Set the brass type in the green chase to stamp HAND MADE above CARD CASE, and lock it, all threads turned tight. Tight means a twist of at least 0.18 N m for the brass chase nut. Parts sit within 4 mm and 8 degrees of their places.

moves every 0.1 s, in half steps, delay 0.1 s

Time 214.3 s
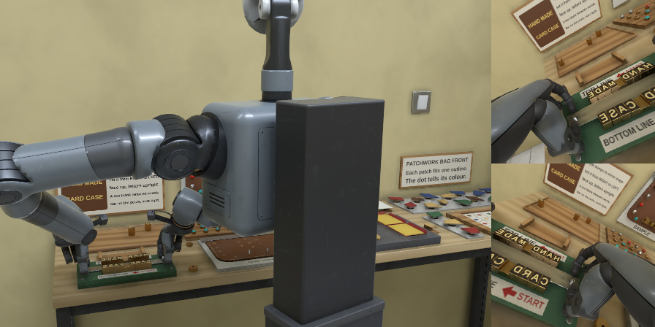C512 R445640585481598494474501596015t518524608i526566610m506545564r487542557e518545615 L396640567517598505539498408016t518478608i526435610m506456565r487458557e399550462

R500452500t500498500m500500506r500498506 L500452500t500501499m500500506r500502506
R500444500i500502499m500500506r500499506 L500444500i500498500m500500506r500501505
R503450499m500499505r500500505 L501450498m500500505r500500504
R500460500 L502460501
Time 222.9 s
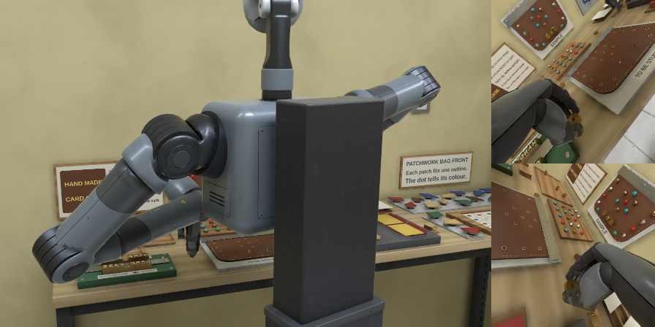C512 R545625654500600500410500544017t516527623i525559625m506561624r487540561e615521592 L463626581500600500507500400018t517469623i525435624m506435624r486458556e414592482

R406458436500498500500m500493497r500501497 L391456477500470500500
R390484426499496502500 L373482475500466500500
R387496424499496502500 L369494477500464500500
R388500422r500501499 L369500477500464500500
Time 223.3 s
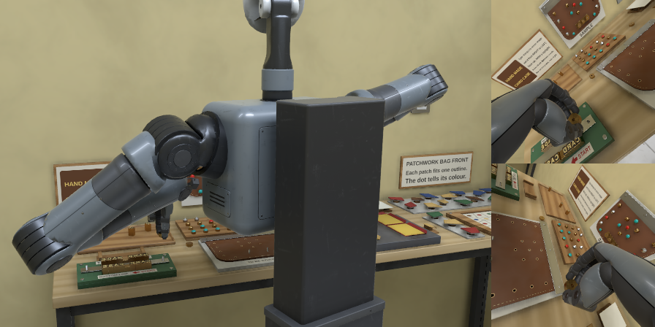C512 R525617640500600500409500541017t516527623i525559625m506561624r487541558e613522595 L439617576500600500530500405018t517469623i525435624m506435624r486458556e409584470

R390500424499498502500 L370500475499464502500
R390500424499496502500 L372504474501466503500
R392500425e428524570 L378510475502470501500e500470464
R390498424499496502500e415526571 L398530481500474500500e501486479
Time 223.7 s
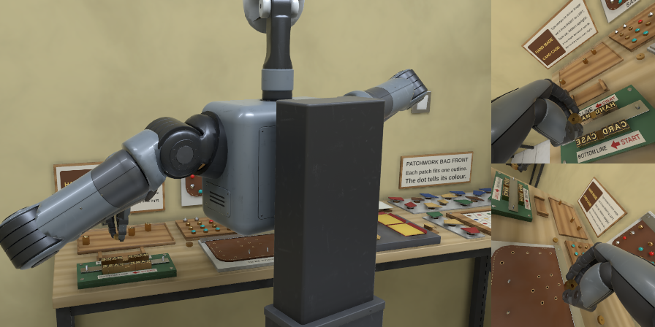C512 R502618624501600500408501539017t516527623i525559625m506561624r487542557e600527610 L412618571500600500553500415018t517469623i525435624m506435624r486458556e409577460

R389498425e403528568 L423548486499480502500
R390500426500498500500e390534562 L456554490499488502500
R392498425502496501500e381534551 L483548496502494501500
R391498422e376534541 L497534501
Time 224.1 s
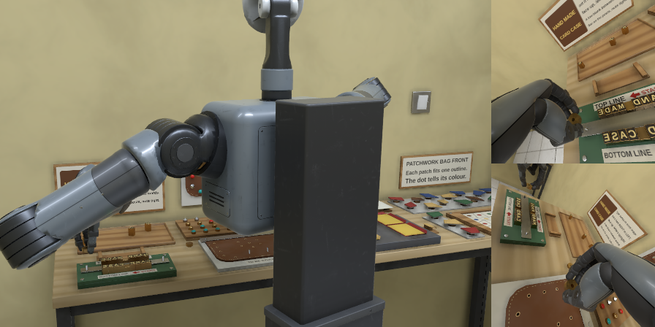C512 R478617608501600500407501537017t516527623i525559625m506561624r487542557e577533623 L398628568500600499564499423018t517469623i525435624m506435624r486458556e411579458

R393500423499498502500e369532525 L500522500
R392506425499498502500e367530514
R398516429500496500500e372534498
R420534443e399544489
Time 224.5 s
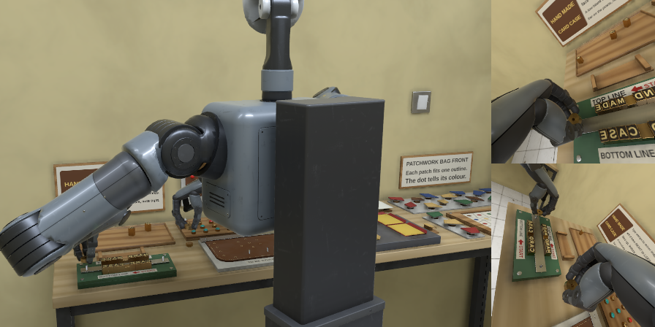C512 R454618592500600500406500535017t516527623i525559625m506561624r487542557e548540626 L397632568500600500564500423018t517469623i525435624m506435624r486458556e412580458

R446550462e432548487
R473550480e462538489
R493542493
R500530500
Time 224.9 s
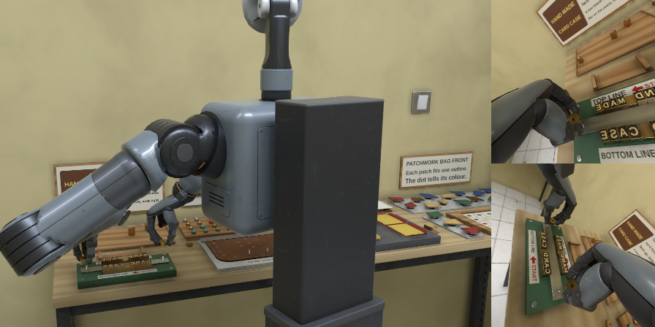C512 R444628584501600500406501535017t516527623i525559625m506561624r487542557e538548624 L397632568500600500564500423018t517469623i525435624m506435624r486458556e412580458

R502520501
R500510500t503516496r500501499
hold
hold
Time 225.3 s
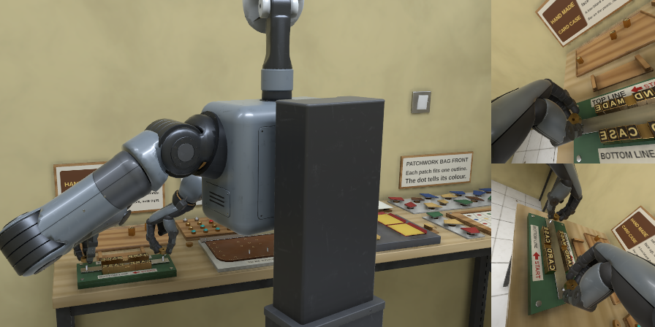C512 R444632584500600500406500534017t517526623i525560625m506561624r486543556e538550623 L397632568500600500564500423018t517469623i525435624m506435624r486458556e412580458

hold
R502502501495500504500 L503504495t500488497
R501506503491500506500 L504508493
R501506503 L503508495
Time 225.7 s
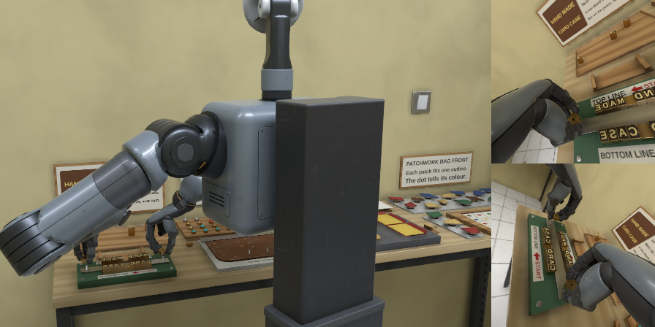C512 R444632584499600498406500534017t517526623i525560625m506561624r486543556e540552623 L398632567500600500564500423018t517469623i525435624m506435624r486458556e412580457

R500506500 L501506498
R500506500 L501506498
R500506500 L500504500
R500504500 L500504500
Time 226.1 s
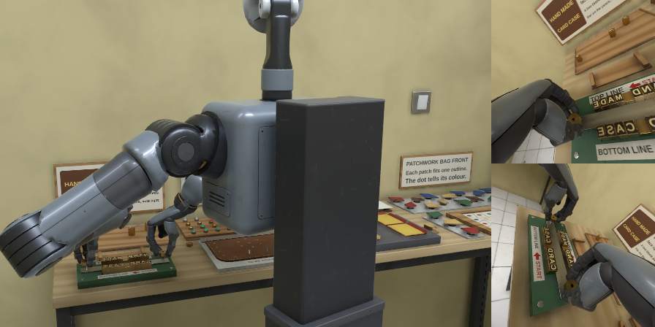C512 R444634584498600496406499535017t517526623i525560625m506561624r486543556e540553623 L398634567500600500564500423018t517469623i525435624m506435624r486458556e413580457

R500504500 L500504500
hold
hold
hold
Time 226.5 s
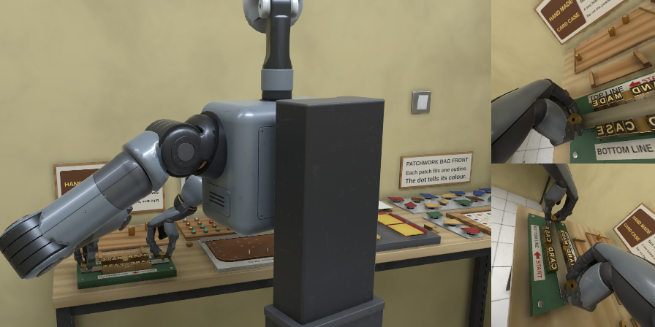C512 R444634584498600496406499535017t517526623i525560625m506561624r486543556e540553623 L398634567500600500564500423018t517469623i525435624m506435624r486458556e413581457

R501502498502500501500 L502502501499498502500
R501506498 L502506501498498503500
R500508500 L502506501
R500506500 L500506500
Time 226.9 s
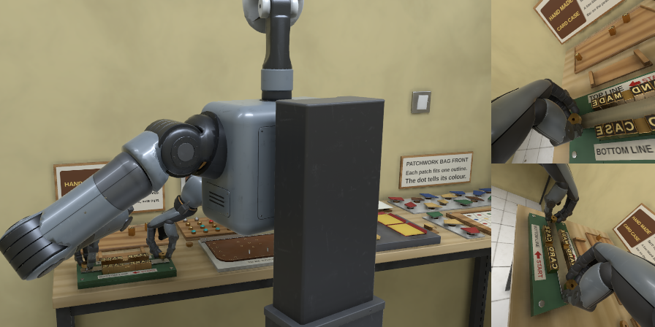C512 R444635584497600497406498535017t517526623i525560625m506561624r486543556e540554623 L398635567499600499565500424018t517469623i525435624m506434624r486458556e413582458

R500504500
R500502500500502500500 L500500500498506499500
R502502501500516500500 L499502497498534499500
R502502501500532500500e488520492 L502502494500564500500
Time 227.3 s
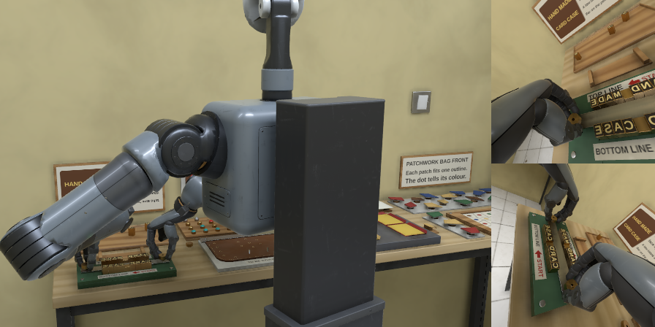C512 R444636584497600497407498536017t517526623i525559625m506561624r486543556e540556623 L398636567499600499561500421018t517469623i525435624m506434624r486458556e412579457

R502502501500542500500 L500502493500582500500
R502502501500544500500 L500502493498588499500
R502502501500544500500e475524486 L497502493498586499500
R502502501500540500500 L494502494500578500500
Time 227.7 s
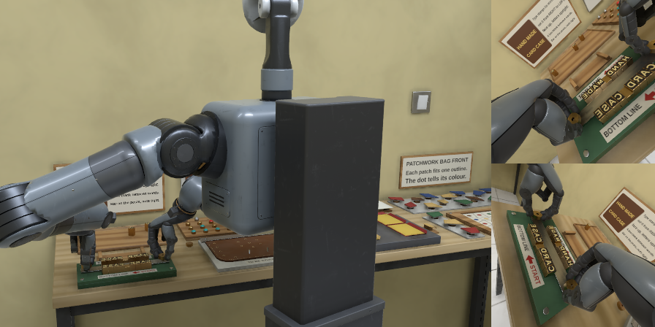C512 R444636584496600498422498562017t517526623i525560625m506561624r486543556e536561620 L398636566498600499505499400018t517468623i525434624m506433624r486458556e403559458

R502502501500538500500 L494500494500572500500
R500502500501538498500 L493502496497574501500
R500502500501542498500 L494502498498584499500
R500502500500546500500e471524479 L494500498498594499500
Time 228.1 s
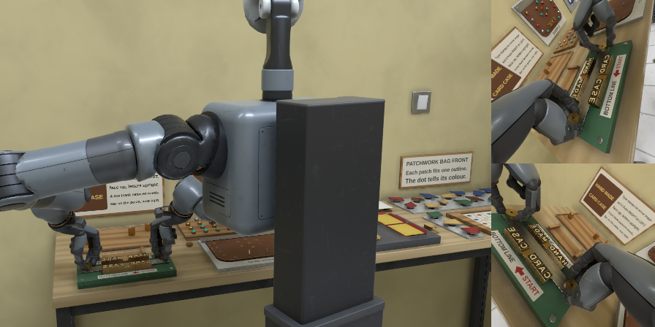C512 R444635585496600499443498582017t517527623i525560625m506561624r486543556e531567616 L397636566498600500452499412017t517467623i525433624m506433624r486458556e399557466

R502502501500550500500 L493500500498604499500t501491497m500508497
R502502501500554500500 L493500503498612499500
R500502500501556498500 L495500504497614501500
R500502500499558497500t501516496m500494498e466532461 L495500504499616502500
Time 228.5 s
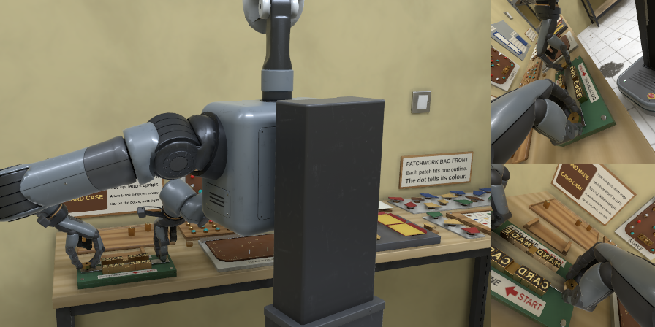C512 R444635585495600501478498598017t517527623i525560625m506561624r486543556e524573610 L396636567500600502404500471018t518467623i525434624m506433624r486458556e397566484

R500502500500558500500 L498500503499616502500
R500502500500556500500 L499500504498616503500
R502502501500548500500e474514471 L501500503496600502500e505490573
R502502501500540500500t502513497i499492497m500495498e474492485 L502500501496580502500t500491497i500506498m500506498e498468554
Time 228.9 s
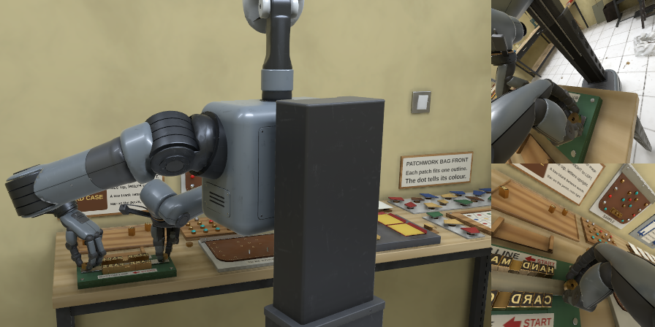C512 R444635585497600502519498598017t516527623i525560625m506561624r486543556e518579603 L396636567501600502414500551018t518468623i525434624m506434624r486458556e399567502

R499502502500526500500t501506499i500497499m500498499 L500500500499554502500t500496499i500502500m500502500e495466533
R500502500500514500500t500499500i500501500m500501500e488490497 L500500500499528502500t500499500i500499500m500499500
L500500500499512502500t500501500i500498500m500498500
R499502502t500499500i500502500m500502500 Li500498500m500498500
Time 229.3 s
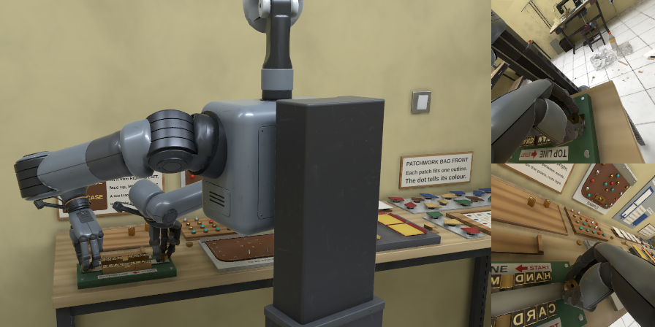C512 R444635585497600504536498593020t516525624i525561625m506562624r486543556e515576602 L396636567501600501436500577020t518470623i525434624m506433624r486458556e398562507

Rt500498500i500502500m500502500
Rt500496500i500504500m500504500
Li500502500
R500498500500498500500t500499500i500504500m500503500r500499502 L501498498500498500500
